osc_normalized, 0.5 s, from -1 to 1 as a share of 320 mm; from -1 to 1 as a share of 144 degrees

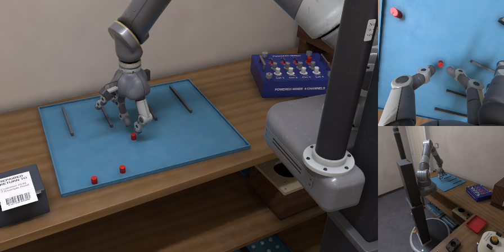R 494 401 863, 4 2 -100, 90 43 4, 25, tips 0 -25 175, 30 124 157, 0 23 178, -30 124 157. Base. Camera -567 600 1549, 79 -28 -55, -33 -94 0

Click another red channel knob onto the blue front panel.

[0.004, 0.004, -0.092, 0.000, 0.000, 0.000, 0.74, 0.000, 0.004, 0.000, 0.000, 0.000, -0.003, 0.000, -0.007, 0.000, 0.000, 0.004, -0.001, 0.000, 0.000, 0.000]
